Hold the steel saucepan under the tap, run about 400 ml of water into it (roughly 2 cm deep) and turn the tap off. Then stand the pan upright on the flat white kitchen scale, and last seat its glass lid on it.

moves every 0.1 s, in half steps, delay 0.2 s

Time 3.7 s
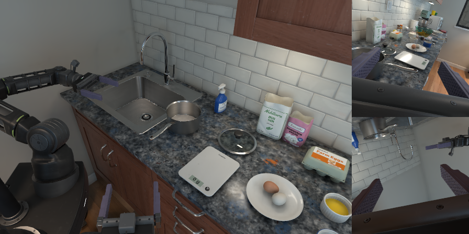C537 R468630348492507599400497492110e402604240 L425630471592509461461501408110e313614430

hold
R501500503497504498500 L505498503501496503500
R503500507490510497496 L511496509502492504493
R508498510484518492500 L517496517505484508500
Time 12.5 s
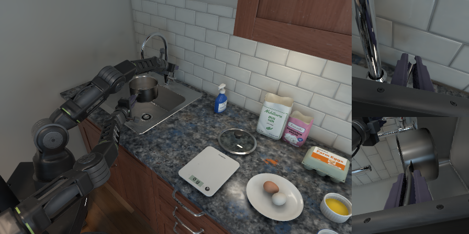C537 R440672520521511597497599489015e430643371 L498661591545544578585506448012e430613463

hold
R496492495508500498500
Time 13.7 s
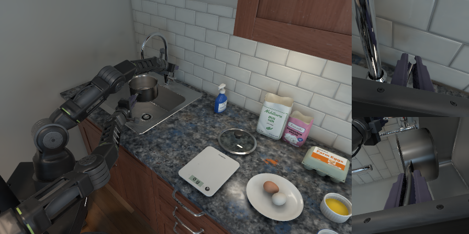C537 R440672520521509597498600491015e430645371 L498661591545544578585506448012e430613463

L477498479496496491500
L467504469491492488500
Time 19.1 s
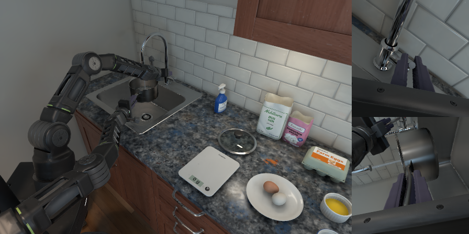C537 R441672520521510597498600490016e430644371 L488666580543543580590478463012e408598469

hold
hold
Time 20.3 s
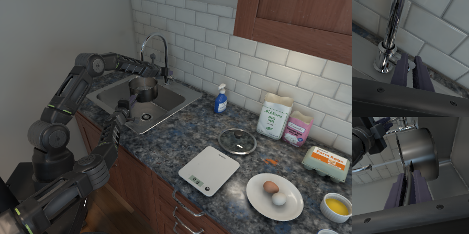C537 R440672520521510597498599490016e430645371 L488665581545546576589486457012e414598466

L543476554518506513500e572590497
L536484545515506509500e538584511
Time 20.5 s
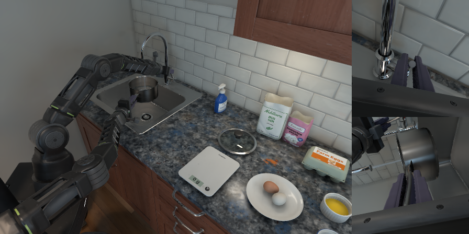C537 R441671519521510597498599490016e430644371 L491663584545547576587495451012e421601464

L524490526e513560517
L511492513505502499500e500536512
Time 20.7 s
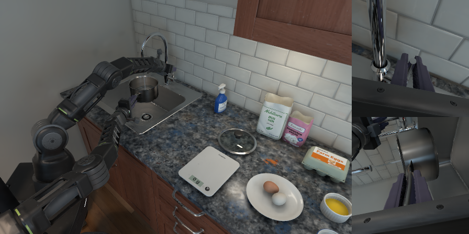C537 R441672520521510597497599490016e429645371 L495662588544547577586503449012e430609462

Le501528510
hold
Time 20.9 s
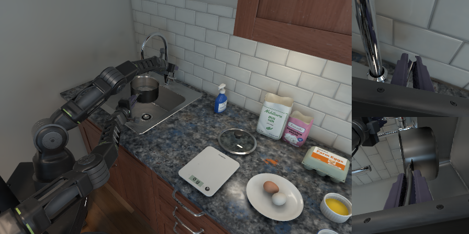C537 R440672520521511597498599490016e429644371 L497661591544546577585506448012e432614463

R500492500 L507492511
hold
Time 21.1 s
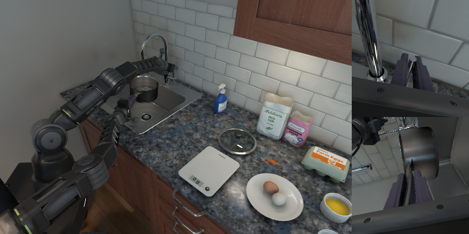C537 R440671520521510597498599490016e430645371 L497661591544546577585506447012e432615463

hold
R504484486511502497500 L505492508504500498533
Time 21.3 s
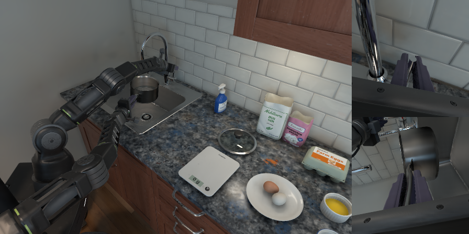C537 R440672520521510597498599490016e429644371 L497661591545545577585506447012e432615463

R512474472 L504492505
R523464453514506497500
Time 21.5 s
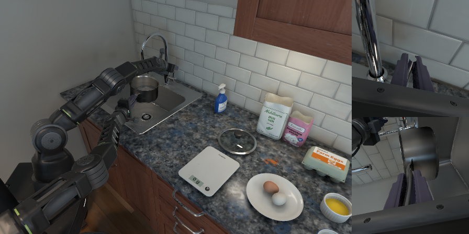C537 R440672520521510597498599490016e429645371 L497661591545545577585506447012e432615463

R528460438514508497500
R536460421514508497500
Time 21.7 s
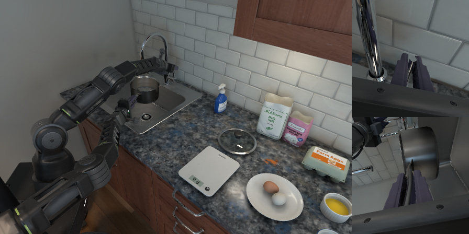C537 R441671517522511597498599489016e433642369 L497661591545545577585506447012e431613463

R538464409514510497500 L496492495
R541472401514512497500 L492490493
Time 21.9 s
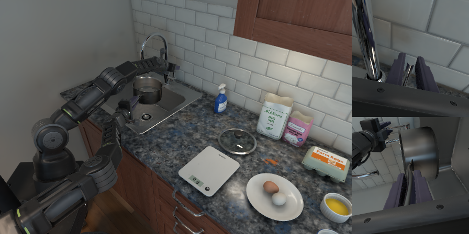C537 R445668511526511596497599490016e439639364 L499661592545544578585506447026e432615463

R541480404514512497500 L492492493
R543482405514512497500 L490482485
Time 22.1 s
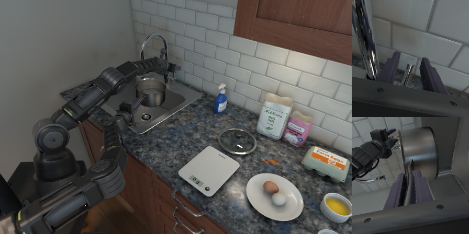C537 R450666501530511595497599490016e447636356 L499661592545544578585506447044e432614463

R546482404512512496500 L490464473
R548482405512512496500 L488440453
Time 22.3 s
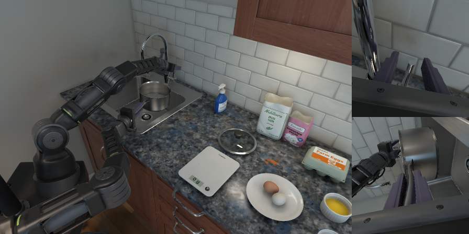C537 R454665490535510593496599490016e452634347 L498661592545544578585506447045e431614463

R545482406512512496500 L489430433499504502505
R546484404513514494500e523504427 L500440414495510504500
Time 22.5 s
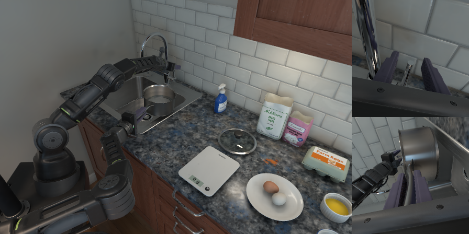C537 R460665479540511591495599490016e456633339 L497657589545544578585506447045e430608461

R544486403513514494500e519506425 L516458400494516506511
R546484404512514496500e516510419 L531476395495522509500
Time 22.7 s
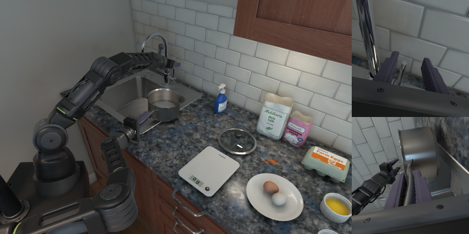C537 R465664468544511589495599491016e459631330 L497650582546544577584507446045e428598456

R546486404510514495500e512512418 L537486392494526510515
R546484404511514493500e507510418 L540492391492526509500
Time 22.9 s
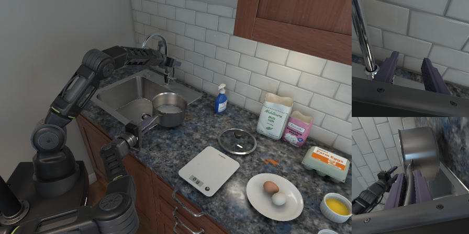C537 R470664458549510587494600492016e461629322 L499645572549546574581507441046e424588451

R546482404511514493500e502508419 L543490390492524509505
R545484401511514493500e498508415 L541492392494524510500
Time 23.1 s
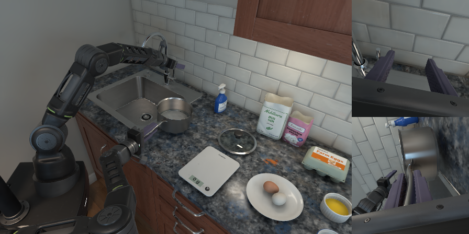C537 R475664447553511584493599492016e462628313 L503644560554550568574509434061e422583446

R545484401511514493500e493508414 L541494392494526510504
R546482404511514490500e488508418 L541496392492526509500
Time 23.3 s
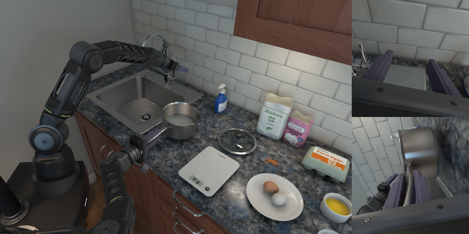C537 R480663436557511581493599492016e462626304 L508643548559553561568509427066e420579441

R546484404510514492500e482508417 L543502393492526509503
R544484403510514492500e477506421 L545504394493526508500
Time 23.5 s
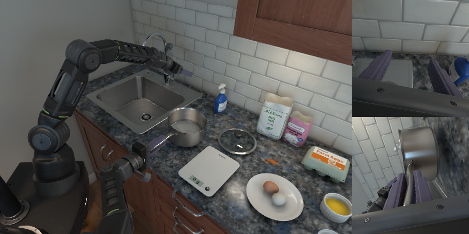C537 R485663425562511578492599493017e460625295 L513642536562557554560510421070e419576437

R544484403510514492500e473506421 L548508393494526510500
R543484409511514490500e473510428 L547512395494526510500
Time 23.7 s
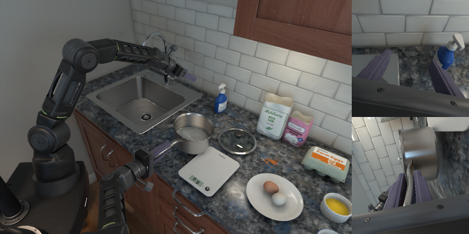C537 R490662415565511575492599493017e458623286 L518643525565560546551510415073e419575434

R540486417511512490500e473514437 L548514396493526508503
R530496434508510491500e479520450 L550520397493526508500
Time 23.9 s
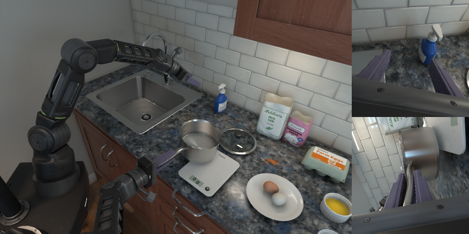C537 R494662406568511572491599493017e454621278 L522644516567563540545510411073e419574431

R519506453507508492500e488526465 L551522400494526510500
R511512474507504492500e497534477 L550526402494526510500
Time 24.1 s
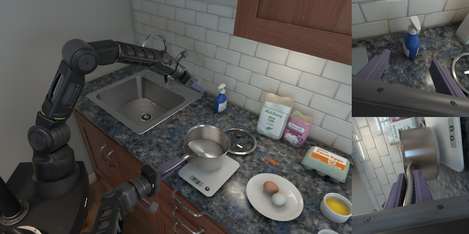C537 R499661397572510569491599495017e451620271 L527645505568566532535509407076e420574430

R507514485e500540484 L551530403493524508500
R503516490505500491500e503538488 L551530403493524508500
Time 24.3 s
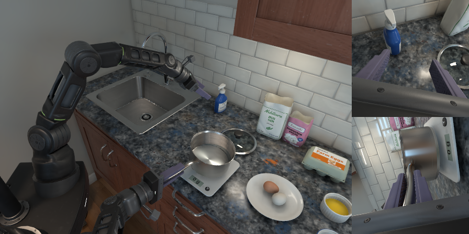C537 R502663389574511566490599495017e449620268 L535649491568570522523508403076e423575428

R501514494e505534491 L550530404492526509500
R499506497e505530496 L548530408493526508500
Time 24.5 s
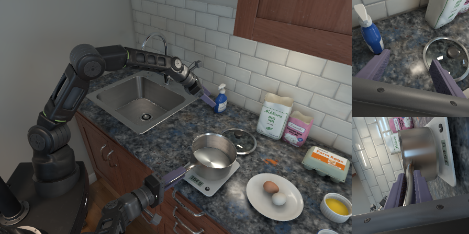C537 R503666387574510566491599495016e448622266 L541652480567573514514506401076e427577426

Re501522494 L545528413496524507500
R498498499e502516497 L536522433496518507500
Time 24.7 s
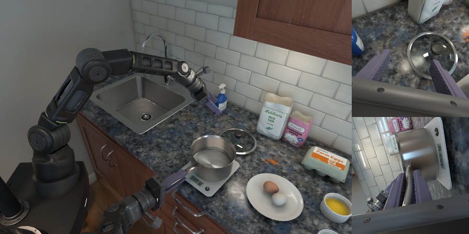C537 R504668386575510566492600495016e448624266 L547656469565576505504503400076e432580424

Re500514496 L522514455495512504500
Re500514496 L509504477
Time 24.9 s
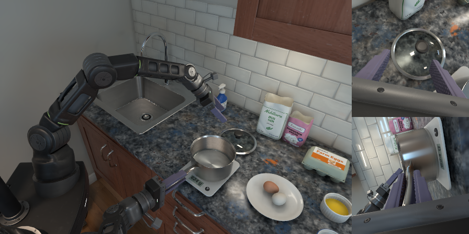C537 R504668386575509566492600495016e449625266 L552659460563578498494502400076e436584423

Re500512496
Re501512498
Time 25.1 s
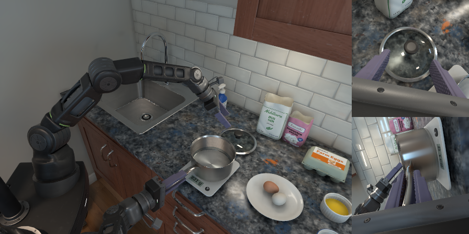C537 R504668386575509566493600495016e449625266 L555662454561579494490500401076e439587422

Re502512497 L498498499
Re500512496
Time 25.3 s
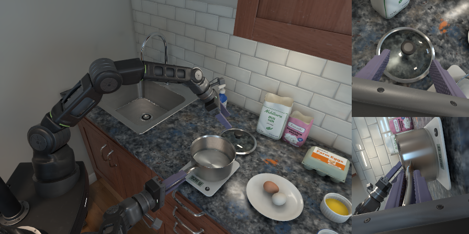C537 R503668386575509566493600496016e449625266 L555662454561579493489500401076e439587422

Re500510496
Re500512496
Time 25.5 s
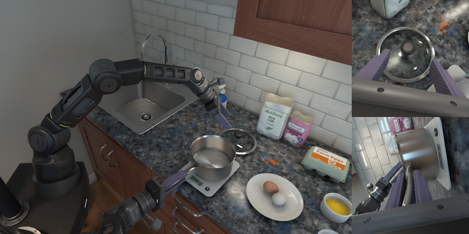C537 R503668386575508566493600496016e449625266 L555662454561579493489500401076e439587422

Re501512498
Re499510497
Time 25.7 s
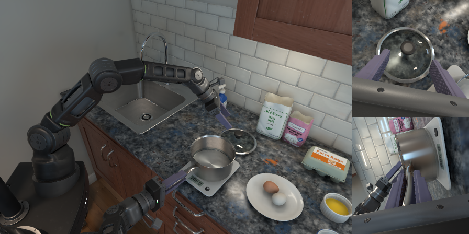C537 R503668386575509566493600495016e449625266 L555662454561579493489500401076e440587422

Re502512497
R498498499498500499537 L503504499
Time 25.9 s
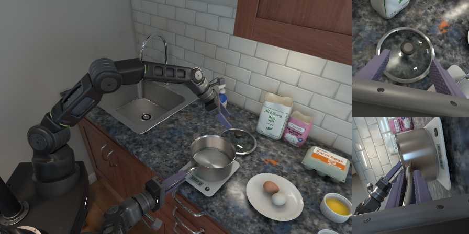C537 R503668386575508566493600496016e449625266 L555662454561579493489500401076e439587422

R498496499 L510516499
R497498498498502499500 L523530497
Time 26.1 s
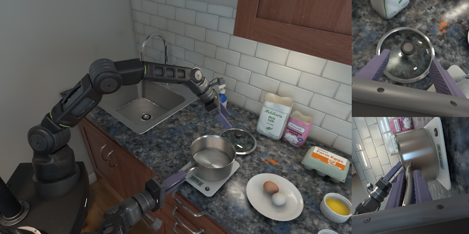C537 R503668386575509566493600496016e449625266 L555661454561579493489500401076e439587422

R497498498 L537542497
L542550497500500500497
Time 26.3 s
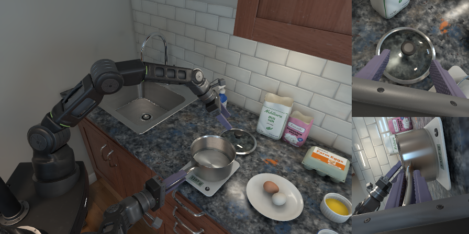C537 R504668387575510566492599494016e449623266 L556664454561579493489500401076e441589423

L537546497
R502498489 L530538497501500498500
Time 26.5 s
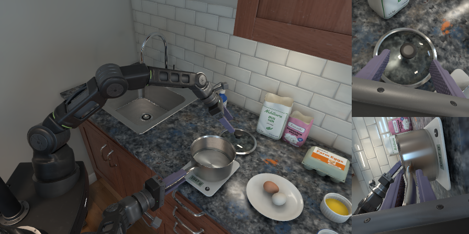C537 R503668386575510565492599493028e449623266 L561668453561579493489500401076e445594423

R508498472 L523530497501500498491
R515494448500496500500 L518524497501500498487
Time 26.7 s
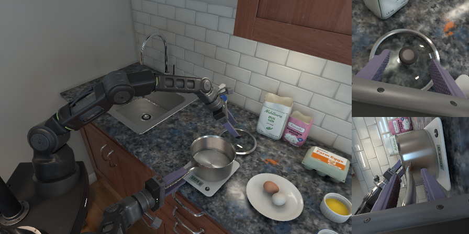C537 R504668386575510565492599494046e449623266 L565674453560579493489499401076e449600423

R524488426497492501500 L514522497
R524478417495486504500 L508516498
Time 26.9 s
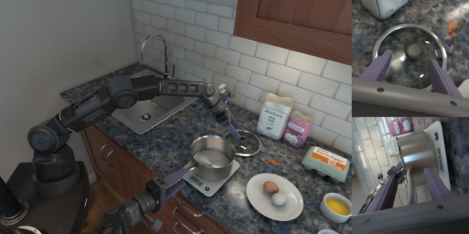C537 R505668384575510565492600494053e447623264 L568678453561579493489500401067e451604424

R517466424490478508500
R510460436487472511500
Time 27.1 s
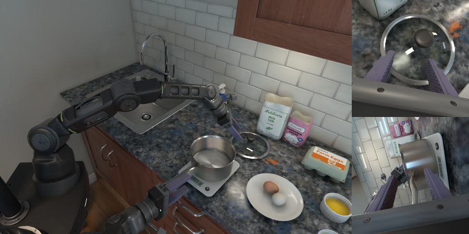C537 R506667378574510567492599493053e441620257 L570680453561579493489500401060e452608424

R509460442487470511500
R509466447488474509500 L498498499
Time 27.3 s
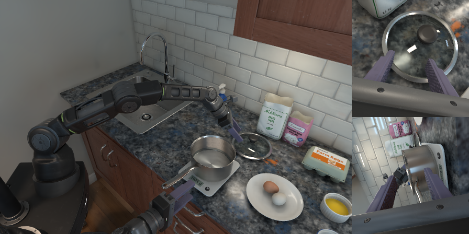C537 R509663367567515572490599489053e431615250 L571682453561579493489500401060e453609424

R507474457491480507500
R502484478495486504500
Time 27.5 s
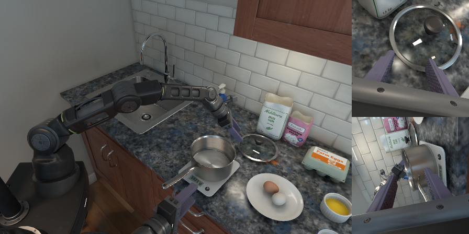C537 R510659361558522578487598482053e422617244 L570681453561579493489500401060e453609424

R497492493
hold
